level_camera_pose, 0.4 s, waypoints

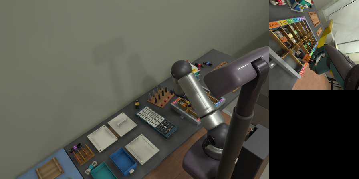R 299 1160 1073, 30 92 -25, 69 -3 73, 22, tips 15 29 124, 23 66 125, 6 66 125, -10 42 56, -22 42 51. Base. Camera 1298, -8 66 74, 99 12 0
R575790518530592475569497573022t500500500i500500500m500500500r500500500l500500500 B500500500

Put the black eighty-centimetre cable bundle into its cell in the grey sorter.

R582798521529590468579496561007t503526491i498487496m500487495
